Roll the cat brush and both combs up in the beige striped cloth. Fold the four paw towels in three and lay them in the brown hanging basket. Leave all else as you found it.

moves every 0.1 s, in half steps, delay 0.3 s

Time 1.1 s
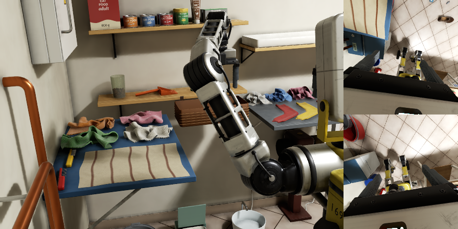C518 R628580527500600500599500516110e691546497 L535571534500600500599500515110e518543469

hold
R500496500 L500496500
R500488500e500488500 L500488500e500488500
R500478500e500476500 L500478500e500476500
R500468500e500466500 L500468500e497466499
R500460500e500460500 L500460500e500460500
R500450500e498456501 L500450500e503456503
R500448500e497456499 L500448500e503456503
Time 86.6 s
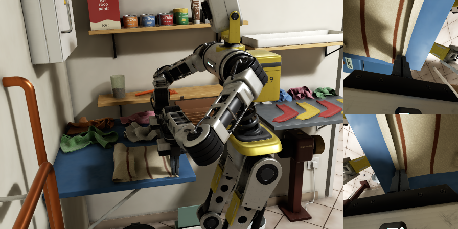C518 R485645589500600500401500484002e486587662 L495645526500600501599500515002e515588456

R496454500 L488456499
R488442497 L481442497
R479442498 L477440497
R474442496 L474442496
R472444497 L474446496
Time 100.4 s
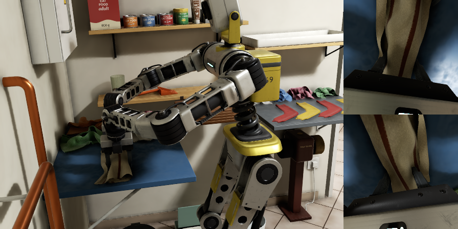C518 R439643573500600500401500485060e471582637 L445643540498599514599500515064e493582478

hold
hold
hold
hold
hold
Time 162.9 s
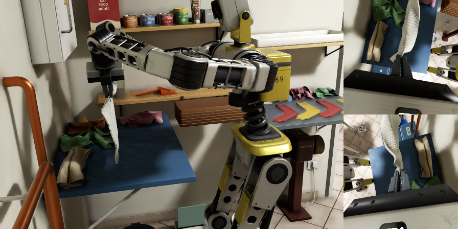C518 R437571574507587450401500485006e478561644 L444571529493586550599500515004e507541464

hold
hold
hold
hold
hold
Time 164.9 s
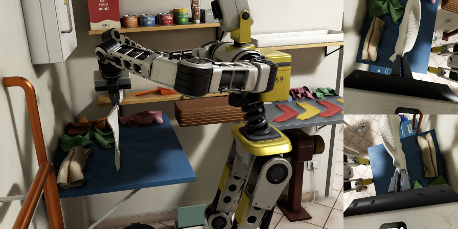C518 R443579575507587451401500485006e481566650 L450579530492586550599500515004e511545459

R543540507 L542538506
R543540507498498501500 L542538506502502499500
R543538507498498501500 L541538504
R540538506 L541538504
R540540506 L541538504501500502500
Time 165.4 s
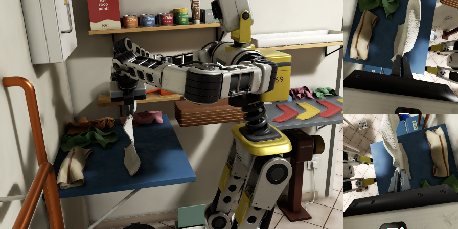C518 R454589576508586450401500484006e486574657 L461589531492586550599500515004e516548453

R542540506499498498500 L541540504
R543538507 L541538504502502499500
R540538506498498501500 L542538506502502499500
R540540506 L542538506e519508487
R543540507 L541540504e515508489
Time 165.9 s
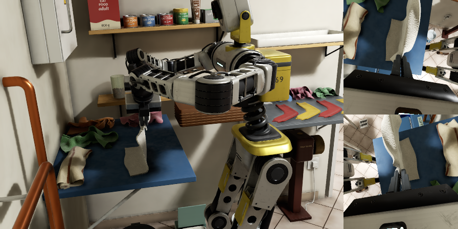C518 R465600578508586449401500483006e493579665 L472600533492586551599501514004e522553449

R542538506500498500500 L541538504500502500500e517510488
R540538506 L541540504
R540538506497498499500e530502524 L539538505503500501500
R540538506 L542538506
R540540506 L541540504
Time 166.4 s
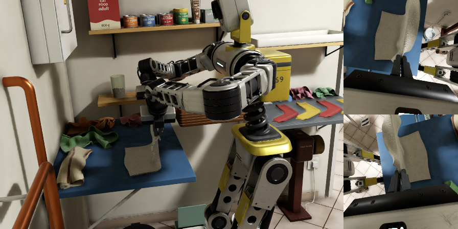C518 R476610579509585448402499482006e501583671 L483610534493585552599501512004e527556446

R542540506500498500500 L541540504500502500500
R538536507498498501500 L539536505
R524522505 L523522503
L508508499500500500500
hold
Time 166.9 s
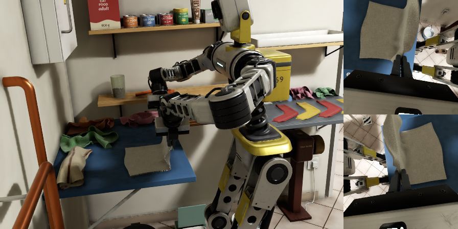C518 R487621581510584447402499481006e509585676 L494621536493584553599501511004e531561443

L500498500
R500502504 L501500502
R502510510498500496500 L508508503504496498500
R507518516497502493500 L516518506507490495500
R509522520494502492500 L518522507508488494500
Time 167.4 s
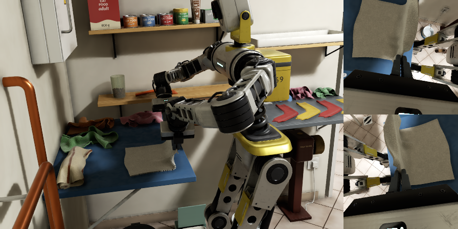C518 R490624581509584446402498480006e511585678 L497624536493584554599501511004e532562443

R508524523496502491500 L517524508508488492500
R501520517499508483500 L506520504508486483500
R491516510503514472500 L496516500508484473500
R486514508506516469500 L488514499506484469500
R485514506507516466500 L488514499505484467500
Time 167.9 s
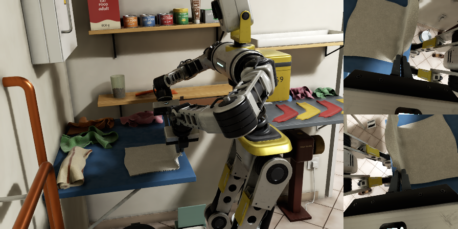C518 R492628585514581443402504481006e516583681 L501628539492581558598497518004e534565443

R487514506507514466500 L488514499507484466500
R487512506508516468500 L488514499507484466500
R485512506510516469500 L486512498501484467500
R485514505515514469500 L485512496496484467500
R482514504518514470500 L484512494494484466500e472500517
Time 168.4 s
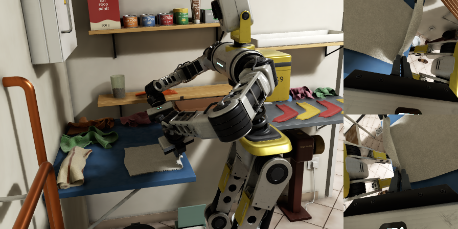C518 R489633586530577443406534496006e512587677 L498632540507576564589466531004e530569445

R483512501518516472500 L484514494494484466500e472498517
R484512503518516472500 L482512495494484466500
R484512503520514471500 L484512494494484466500
R481512502523512472500 L484512494490488467500
R483512501525510473500 L484512494487490466500
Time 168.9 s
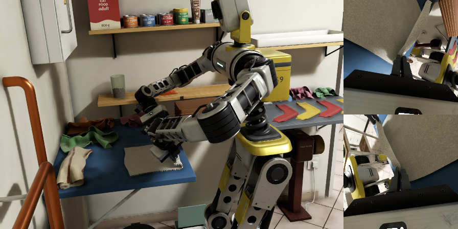C518 R486636586543574448419557515006e506591671 L494636539521574564570443543004e523571450

R483510501525508473500 L483510492485490465500
R485508500524508476500 L486510493485490467500
R490506502518506486500 L490506493489494481500
hold
hold
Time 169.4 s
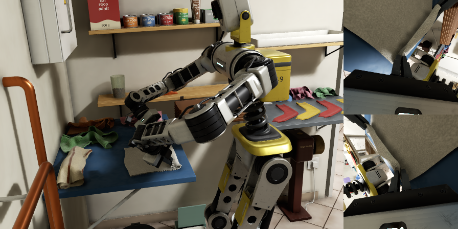C518 R482639586555571456436569533006e500593663 L491638539535571561548431554004e516572455

hold
R494500501 L495502498
R489502500500500500505 L489504500499500498510
R488502503 L490502498499500498504
R491500504 L493500494499500498504
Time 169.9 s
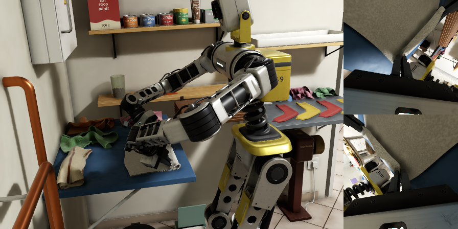C518 R481639585558571460442571540006e498593660 L490639539539571559541429558004e514573458

R493498503 L494498492
R493498503500500500509 L492498492500500500507
R491498504 L492500492
R492500506 L494500492
R488500507 L493498488
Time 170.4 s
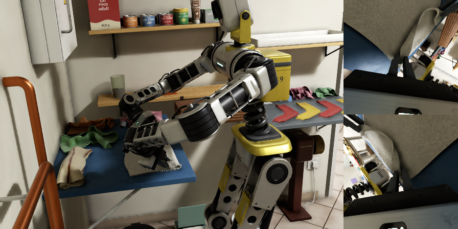C518 R478640586558571460442571540011e497593659 L488639538540571558540429558013e513573459

R485498511 L489498485500500500503
R483496512 L488498483
R481498513502500499504 L488498483
R481498511 L487498481
R483498512 L488498483
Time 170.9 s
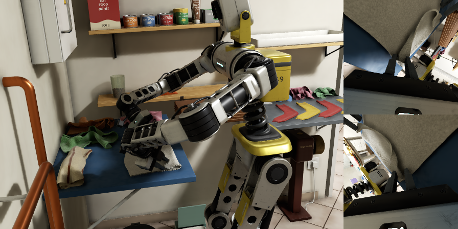C518 R475639588558571460442571540020e496593659 L485639535540571558540429558023e513573458

L493498490
hold
R500500500
hold
hold
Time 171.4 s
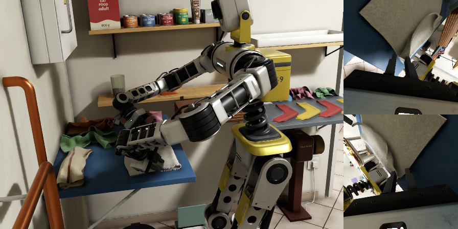C518 R471639591559571460442571540024e495592658 L482639531540570558540429558023e514573458

hold
R495484502 L496484495e500484496
R489468505 L491468491
R487460506 L489460490
R487462506 L490462491
R488462507 L490462491
R488462507499498503504e491478504 L490464491499502503505
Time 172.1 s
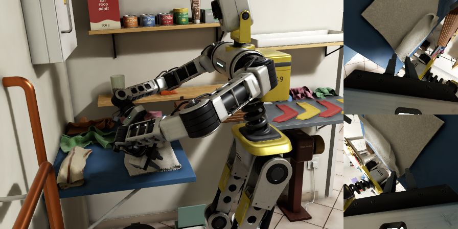C518 R470634591558571460442571540024e494590658 L481634529540571558540429558023e514570457

R489472505501490513500 L490472493493510510500
R489482505504480520503 L491480495488520518509
R489486505506476524500 L491486495486526522500
R488486503507476525504 L490486493486526522504
R488486503508476527500 L490486493486526522500
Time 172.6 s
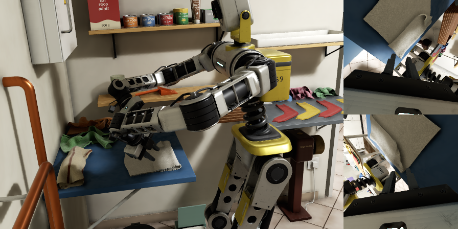C518 R466625593556575464436567538032e492585659 L479625527539575554546433558032e513565456

R488486503505476526504 L491486495486526524504
R488486503505476526500 L491486495486526524500e489468509
R488486503505476526504 L490484493486526522503
R488484503507476525500 L489484494486524522500
R486484504507478525504 L489484494486524522504
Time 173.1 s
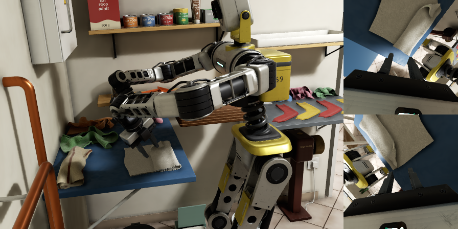C518 R463621594543588479415547524040e489581658 L476621526533588534572454551040e510559459

R486484504505478526500 L489484494486526522500
R486484504505476526504 L487484495486526524504
R487484501507476525500 L487484495486526524500
R487482501507476525504 L489484494486526522504
R486482502505476526500 L487484495486524522500
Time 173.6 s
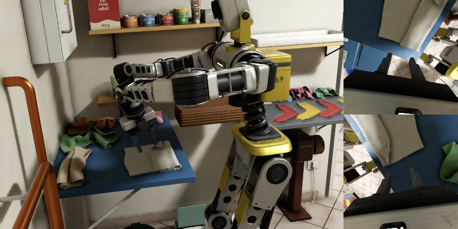C518 R459617595520598493402521503052e487576658 L473617524517598514592479535051e508551461

R486484502504478524500 L488484497487524521500
R492490501504486514500 L493488499490514513500
hold
R499500498500500500500 L499500498500500500500
hold
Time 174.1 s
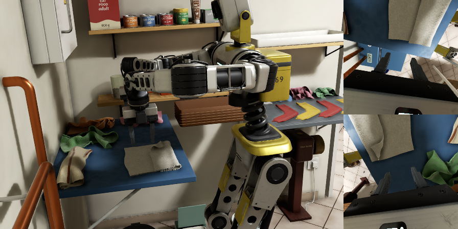C518 R456612595500600500401500484056e487573659 L470612523500600500599500516055e508546463

R500500500 L500500500
R502502499500502500492 L499502503500498500500
R515512494500512500500 L496512506500486500500
R528520485500522500491 L492524512500472500500e489502514
R533524481500528500500 L489530516500466500500
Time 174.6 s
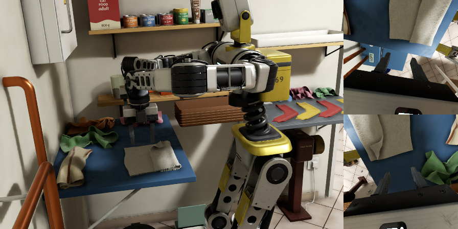C518 R456612595500600500401500484056e487573659 L470612523500600500599500516055e508546462

R533524481500528500492 L489530516500466500500
R536526482500528500500e503512497 L490530513500464500500
R535526480500528500492 L489528514500464500500
R533524481500528500500 L489528514500466500500
R533524481499528498492 L489530516500466500500
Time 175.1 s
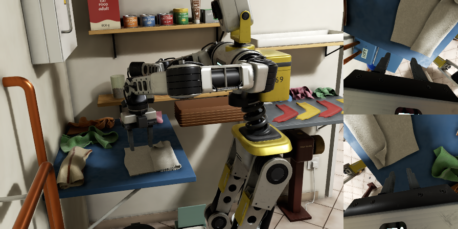C518 R464618591500600500400500506032e487577658 L467619526500600500591500541055e505548466

R533524481500528500500 L489528514501466502500
R534526483500528500493 L489528514501466502500
R536524482500528500500 L489528514500466500500
R535524480500528500493 L489530516500466500500
R533526481500528500500 L489530516500464500500
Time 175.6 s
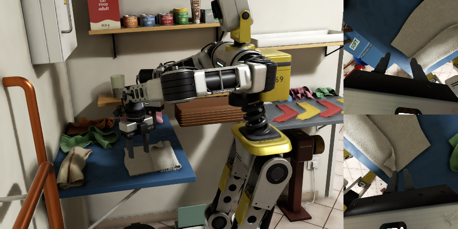C518 R474626586500600500406500534007e488583655 L464628530500600500570500571055e501553471

R531524482500526500500 L491528515500468500500e487510521
R527522486499516498500 L494526507500480500500
R517522490 L499524503
R514522492 L500524500
R512522493 L500524500
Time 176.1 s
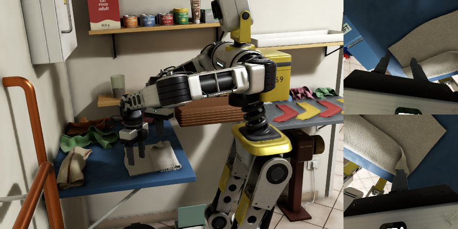C518 R482632581500600500416500555000e489589652 L461635534500600500548500588055e498557476

R513522494 L500524500
R513520494 L500522500
R507516497 L500518500
R500514500 L500512500
R496514502 L500510500
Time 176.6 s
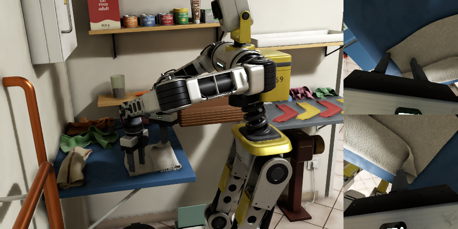C518 R486637579500600500417500555000e490591651 L461641534500600500547500588055e497560477

R497512503 L500510500
R499508503
hold
hold
hold
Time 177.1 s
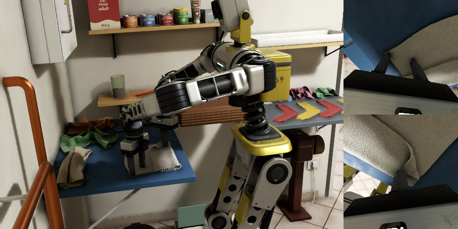C518 R486641579500600500416500555000e491593651 L461644534500600500548500588055e497562477

R491500504
R483500510
R480500513
R480500515
R480500515
R480502515
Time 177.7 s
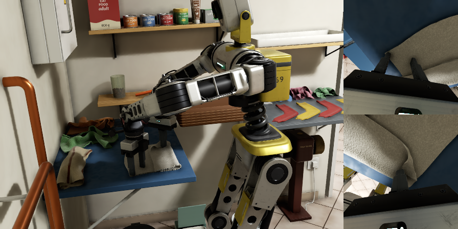C518 R484641581500600500416500555000e492593652 L461644534500600500548500588055e497562477

R480502513
R480500513
R480500513
R481502513
R481502513
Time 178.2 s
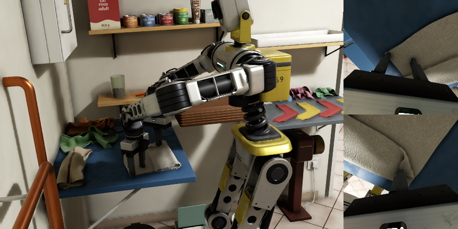C518 R478641584500600500416500555000e492591655 L461644534500600500548500588055e497562477

R481502513
R481502513
R480500513
R480500513
R480500513
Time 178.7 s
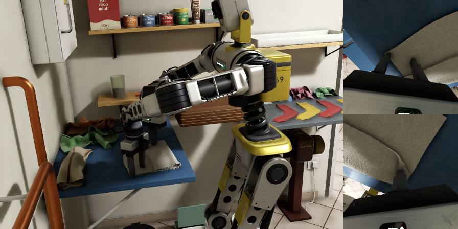C518 R473642588501600500416500555000e493589657 L461644534500600500548500588055e497562477

R480502513
R480502513
R481500513
R481498513501500502515
R478484510e493482505
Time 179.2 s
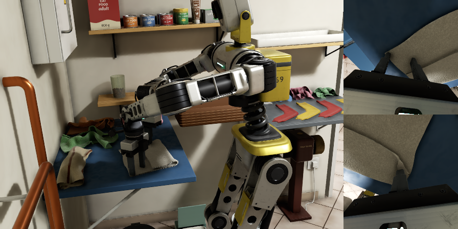C518 R468642591501600500416500555000e493588659 L461644534500600500547500588055e497562477

R477468508500500500530
R476458506
R477456503500500500512
R486456498
R496456491500500500513
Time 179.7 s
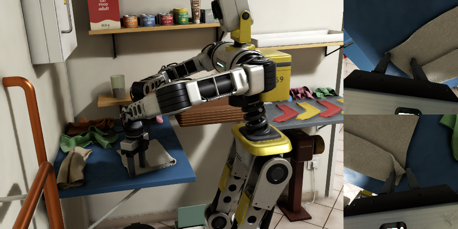C518 R462637594500600500416500555030e492584660 L461644534500600500547500588055e497562477

R501456487
R501456488
R501474493
R501492497
hold
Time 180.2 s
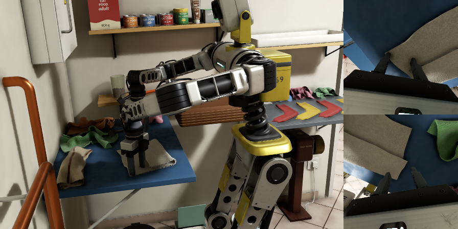C518 R460625593500600500416500555055e489580658 L461644534500600500547500588055e497562477

hold
R500518471498488496488
R501534443497476493477
R502540429497472493500
R502538429497472493488
R502540431497472493500
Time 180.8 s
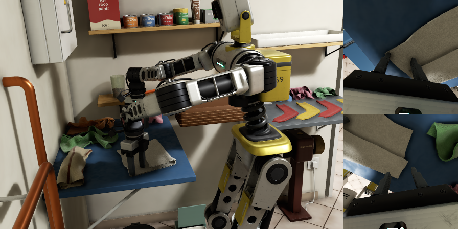C518 R460624590501600499415501552051e487580656 L461644534500600500547500588055e497562477

R502538436495474493500
R502536460497484497500
R501532487
R499532498
R498530501
